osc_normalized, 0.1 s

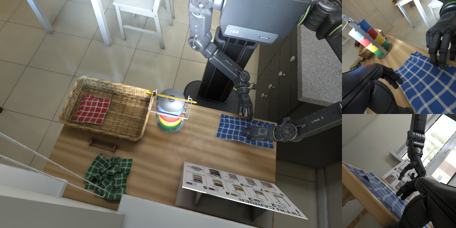R 276 129 13, 64 18 -74, 72 20 67, 59, tips 13 3 105, 20 75 105, 6 75 105, -8 34 56, -18 33 50. L 402 145 73, 0 -2 -100, 13 99 -2, 45, tips 13 -10 104, 20 -68 105, 5 -68 105, -9 -34 55, -18 -33 50. Base. Camera 841 -185 1069, -42 -5 -91, -22 97 4

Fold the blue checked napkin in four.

[0.000, 0.000, -0.025, 0.012, -0.010, -0.003, -0.47, 0.000, 0.000, 0.000, 0.000, 0.000, 0.000, 0.000, 0.000, 0.000, 0.000, 0.000, 0.000, 0.000, 0.000, 0.000, 0.000, 0.000, 0.000, 0.000, 0.000, 0.000, -0.14, 0.000, 0.000, 0.000, 0.000, 0.000, 0.000, 0.000, 0.000, 0.000, 0.000, 0.000, 0.000, 0.000, 0.000, 0.000, 0.000, 0.000, 0.000]
